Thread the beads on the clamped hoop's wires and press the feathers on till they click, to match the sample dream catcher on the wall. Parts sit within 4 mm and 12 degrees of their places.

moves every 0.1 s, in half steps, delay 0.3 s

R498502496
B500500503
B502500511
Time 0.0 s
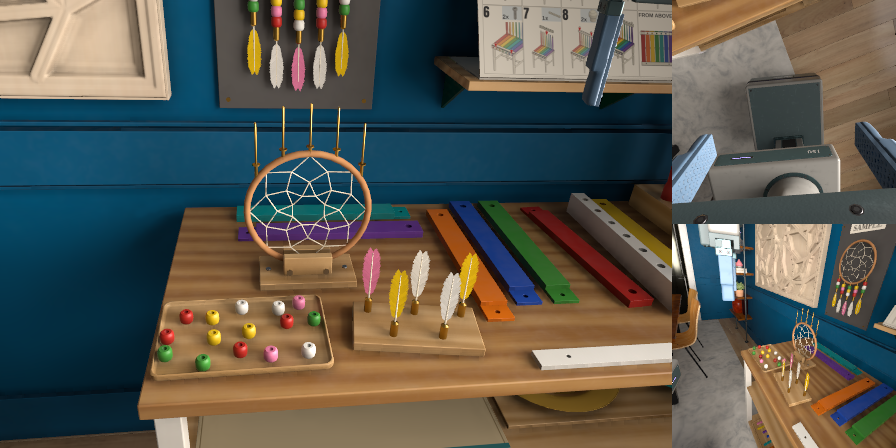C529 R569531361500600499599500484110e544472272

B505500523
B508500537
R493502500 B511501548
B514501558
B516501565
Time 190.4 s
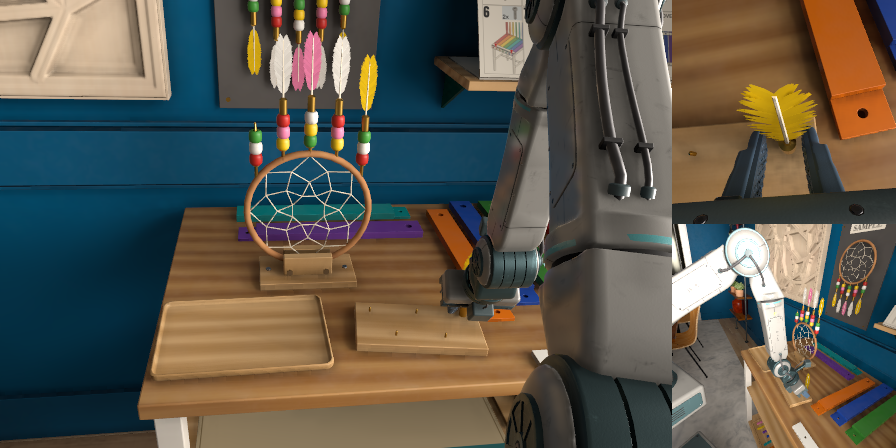C529 R559642436501580560600500498027e546512375

R500504500
R503506500
R503506500
hold
hold
hold
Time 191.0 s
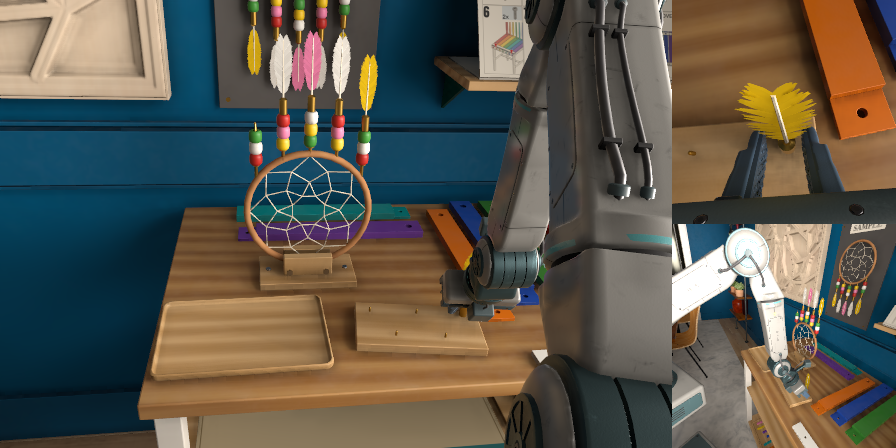C529 R559642436501580560600500498027e546512375

R494504501500500500473
hold
hold
hold
R496494499
R496478499
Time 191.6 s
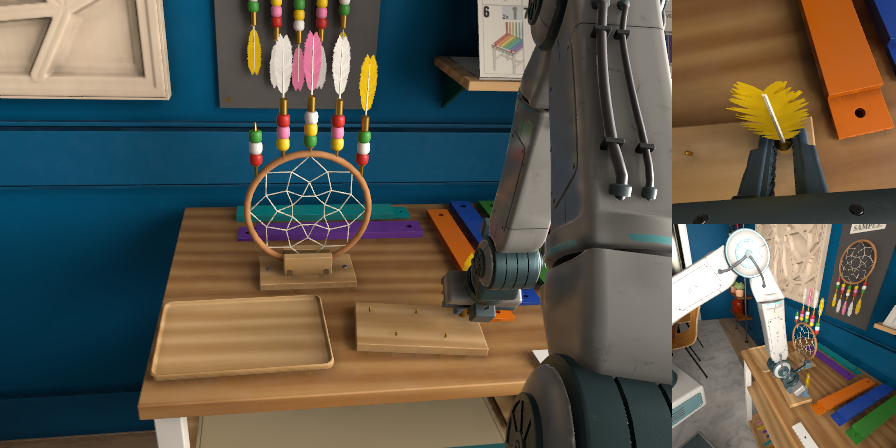C529 R560642436501580561600500498012e546512375

R485456504
R467436508
R444426511
R428426513498498499500
R417432518498496499500
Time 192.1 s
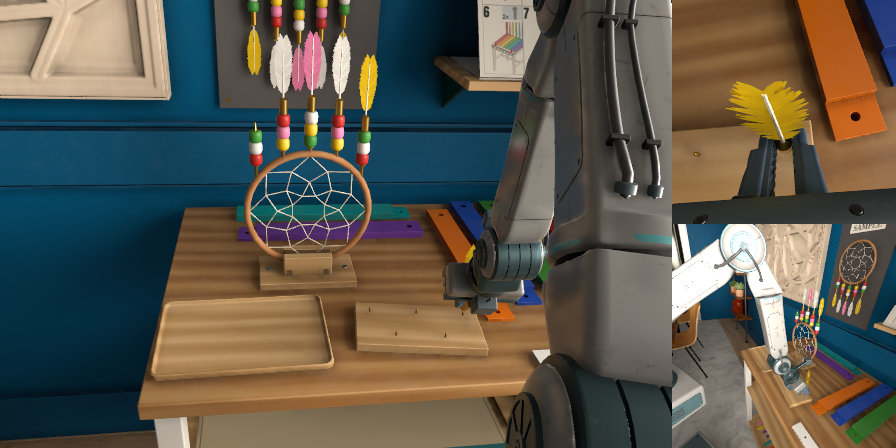C529 R559636436501580561600500498012e546508372

R411436518500496500500
R410438517500496500500
R408438519501494498500
R408440519501494498500
R408442519500496500500
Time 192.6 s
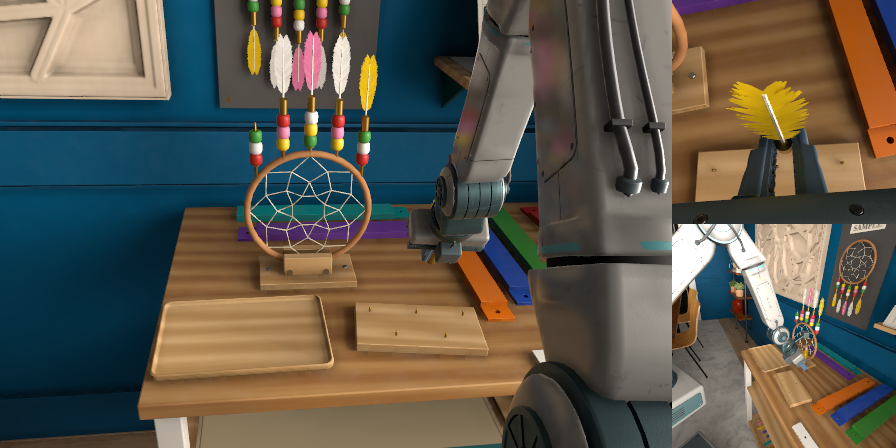C529 R541616439500580560600500500012e531495360

R410440517500496500500
R411440518500496500500
R414440518500496500500
R418438519500494500500
R424436518
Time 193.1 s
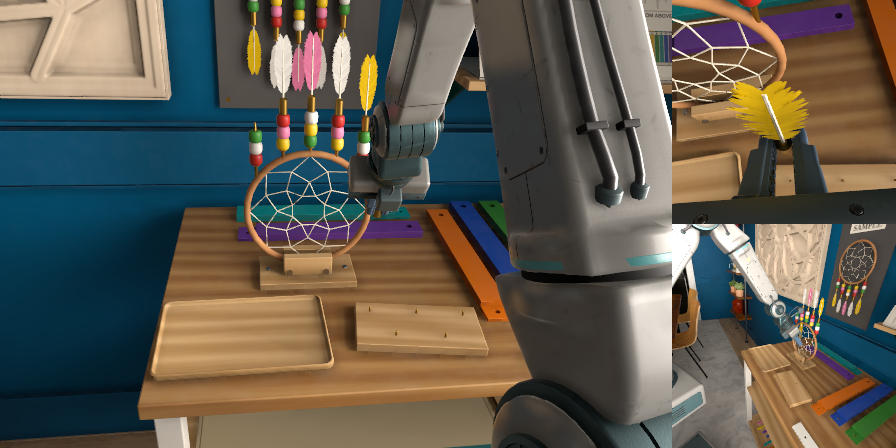C529 R517598444497579561600500505012e516489349

R431434518500496503500
R430432520500494503500
R413438522502494501500
R406446529
R408456539501498498500
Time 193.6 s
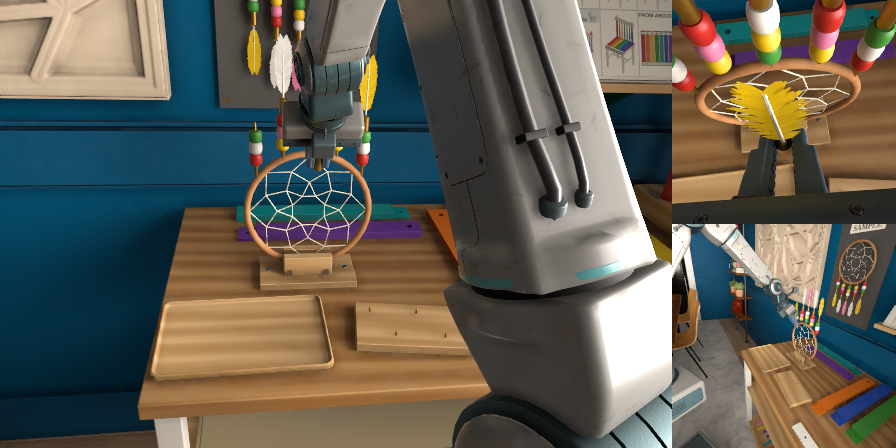C529 R494580449495579561600500509012e509486341

R428470546
R453488550
R470502543
R484510531
R496508519
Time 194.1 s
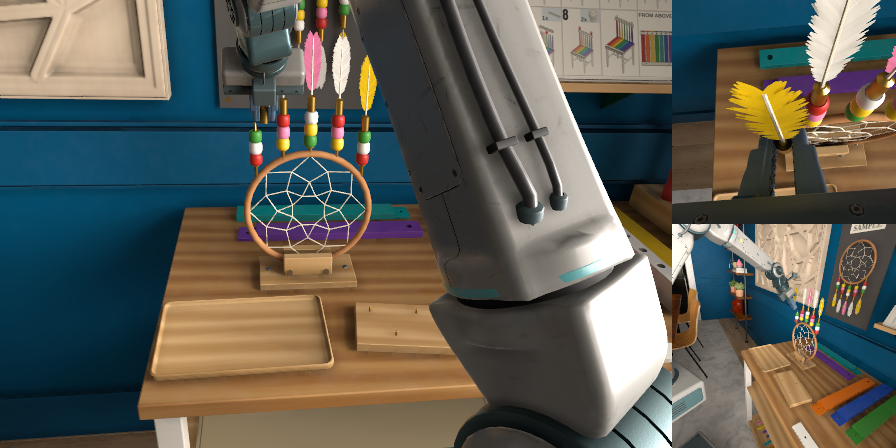C529 R472566458493579561599499512012e500491343

R500506507
hold
hold
hold
hold
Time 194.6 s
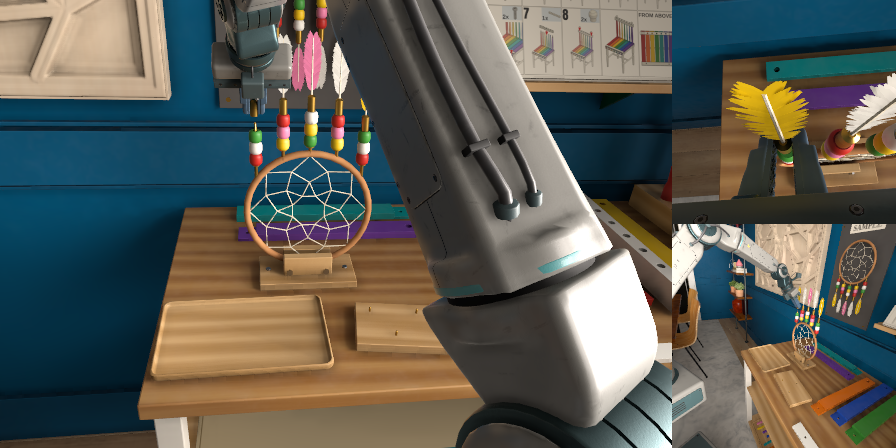C529 R468567465493579561599500512012e497496349

R500502500
R503500500
hold
hold
hold
R500504500
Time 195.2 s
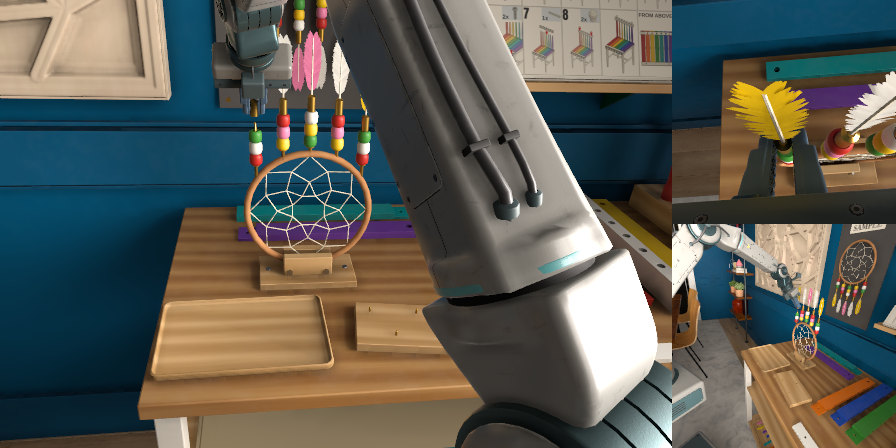C529 R468567465493579561599500512012e497496349

R500508500
R500512500
R499514502
R499512502
R500512500
R500512500
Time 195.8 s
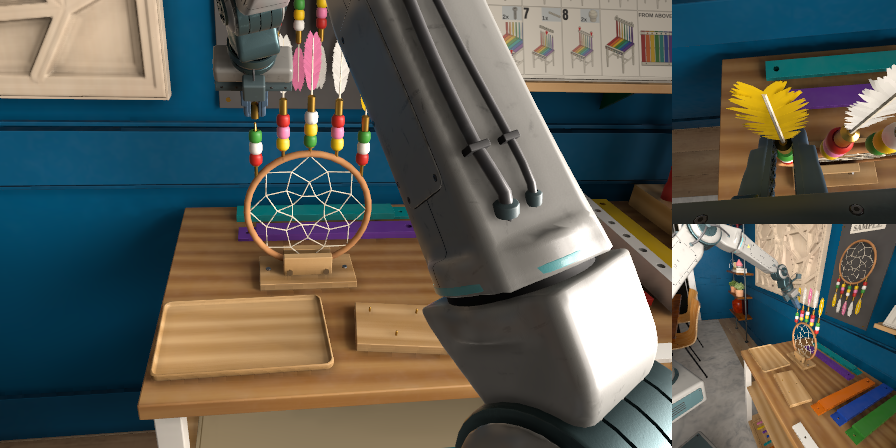C529 R468568465493579561599500512012e497496349

R498512499
R498512499
R501512498
R500514497
R500512497
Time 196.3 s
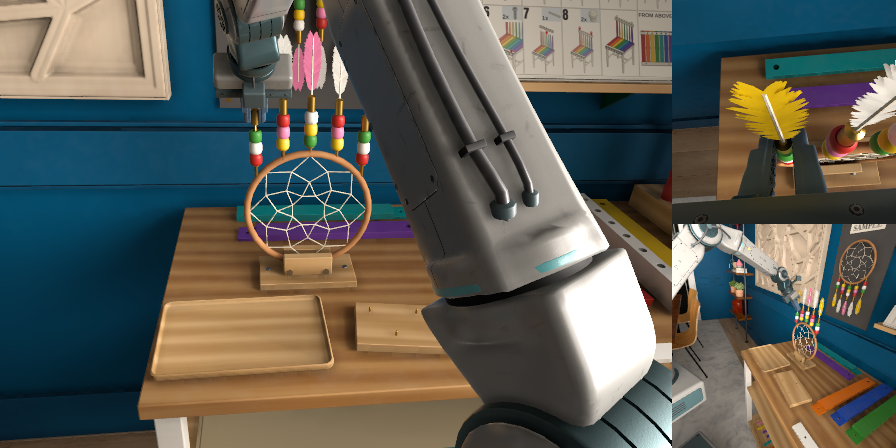C529 R468571465493579561599500512012e497497350

R500510497
R500510497
R500510497
R500512497
R500514497
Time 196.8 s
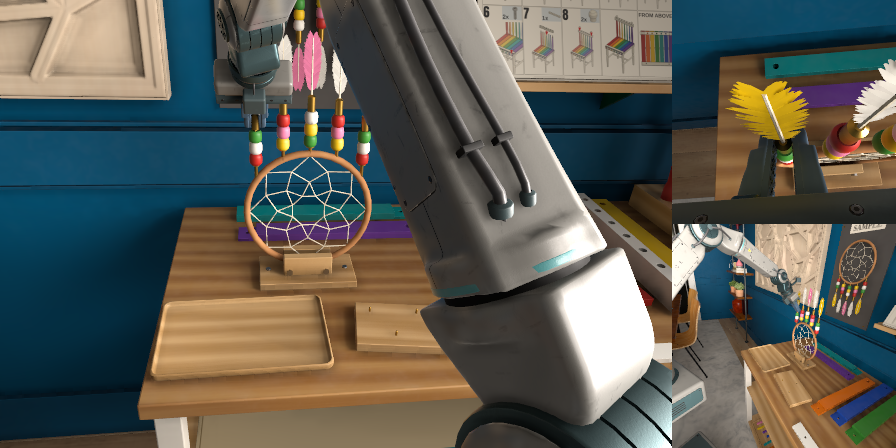C529 R468573465493578562599500512012e496497350

R500516497
R500520497
R500502500500500500500
R498504499498500499500
hold
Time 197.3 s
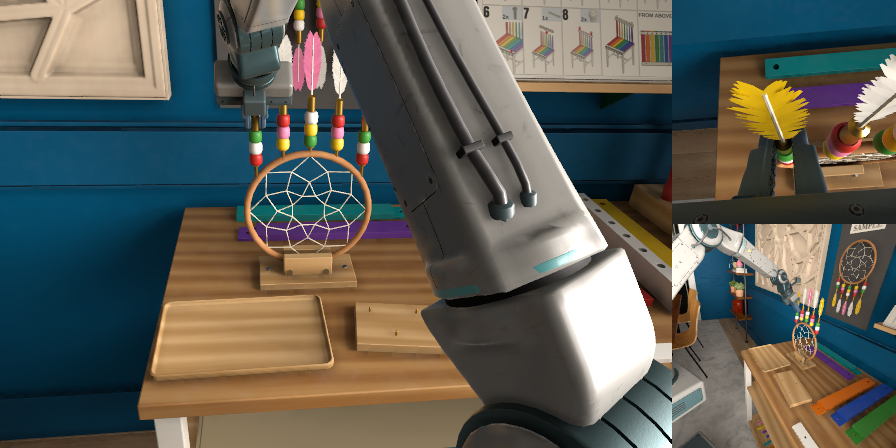C529 R468573465492578562599500512012e496497350

hold
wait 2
R500500497498500499500
hold
R500498497
hold
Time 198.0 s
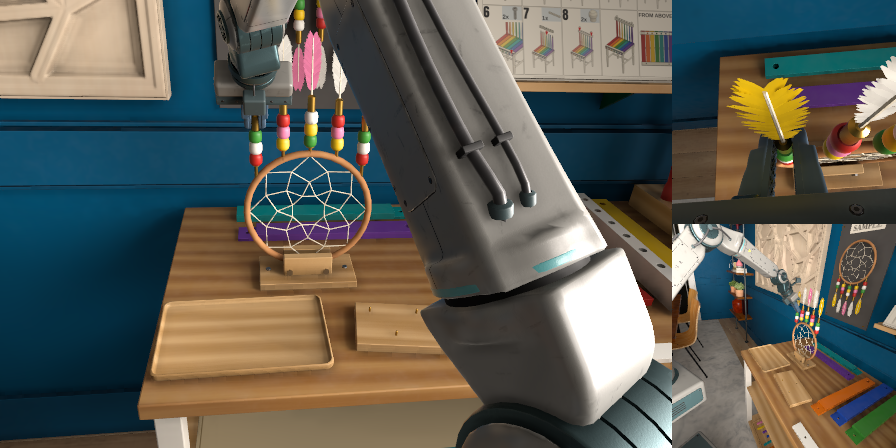C529 R468573465493578562599500512012e496497350

hold
R498502499500500500500
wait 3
R498502499500500500520
hold
hold
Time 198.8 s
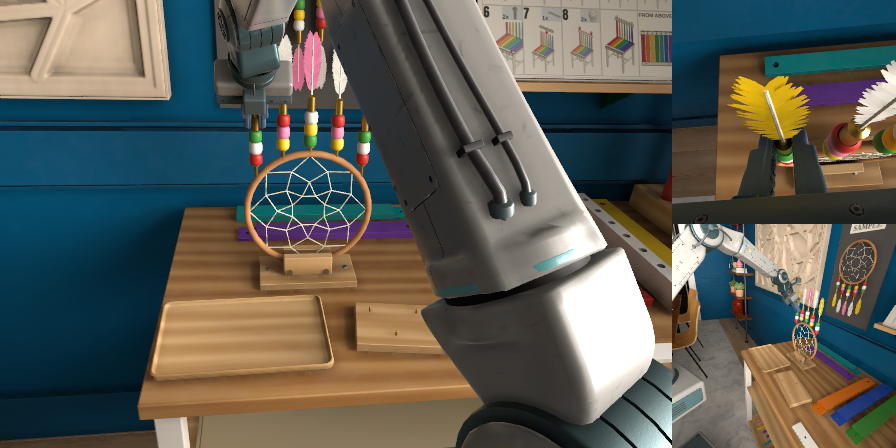C529 R468573465493579561599500512012e497497351

R502500501
R501500496
R502496481
R505492464
R506492445
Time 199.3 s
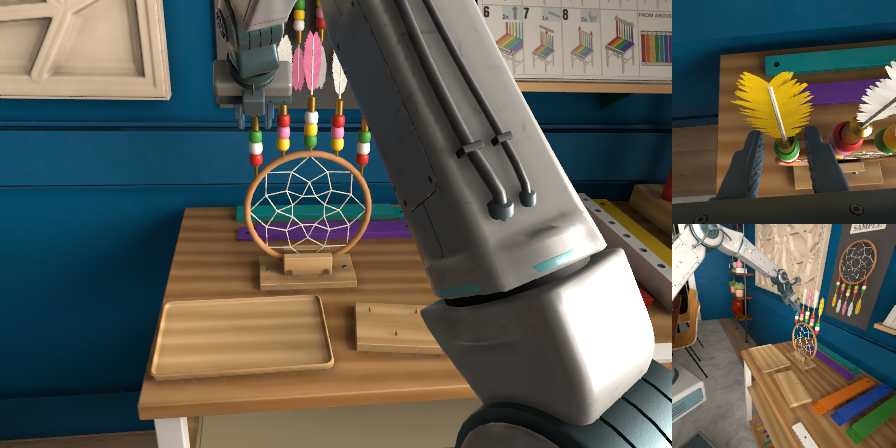C529 R468573465493579561599500512032e497497351

R509490432
R508488426
R507488430
R506490442
R505494456
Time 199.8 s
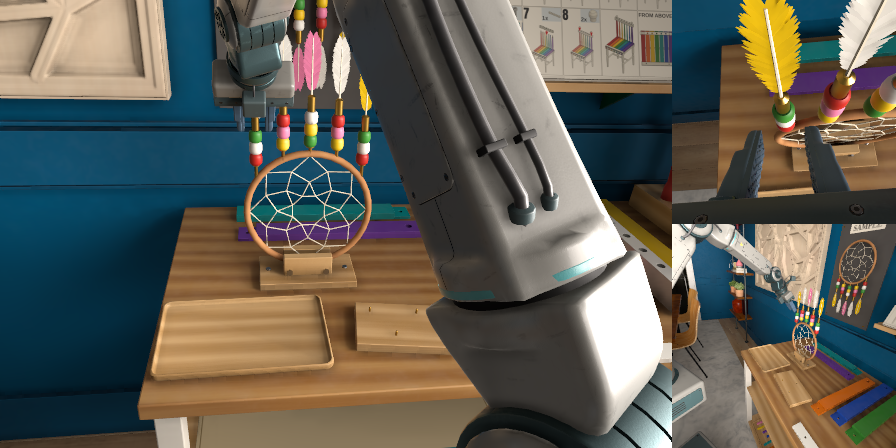C529 R470571454493579561599500512032e498490341

R504496471
R500498483
R500502493
hold
hold
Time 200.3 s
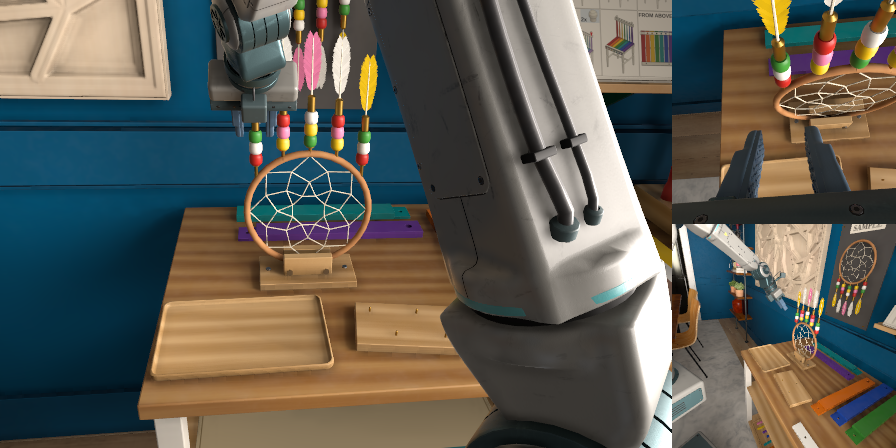C529 R472568440493579561599500512032e501484329

hold
hold
hold
hold
hold
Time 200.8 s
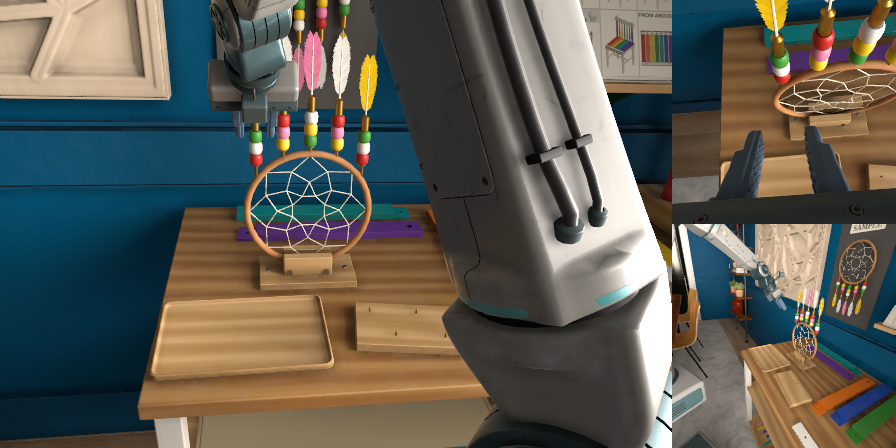C529 R472567439493579561599500512032e501483329

hold
hold
hold
hold
hold
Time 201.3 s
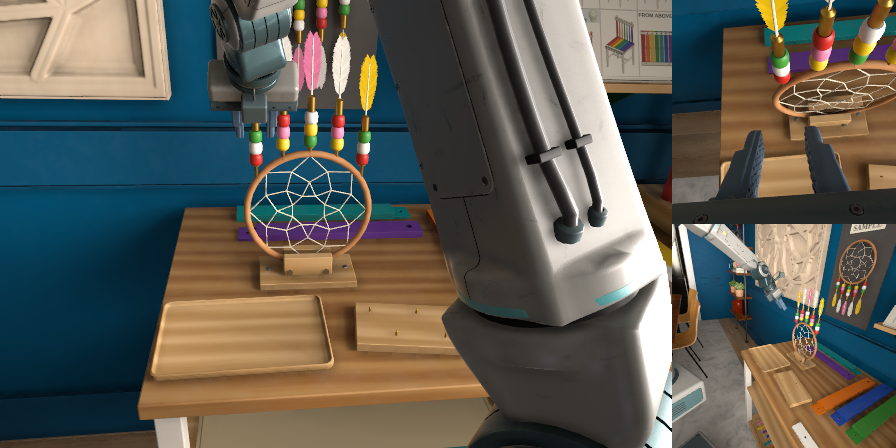C529 R472567439493579561599500512032e501483329

done
